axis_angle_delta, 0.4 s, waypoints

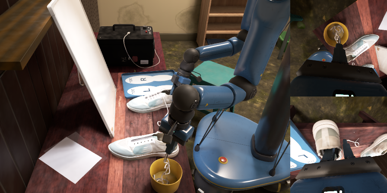R 382 71 57, 24 38 -89, -58 79 18, 29. L 315 509 174, 13 0 -99, 92 -37 12, 0. Base. Camera 239 1090 825, 22 -77 -60, -96 -28 1

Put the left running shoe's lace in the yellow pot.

left position: 0.2 -0.1 -7.0; rotation: -0.02 0.98 0.18 7.3
base: 0.0 0.0 0.0
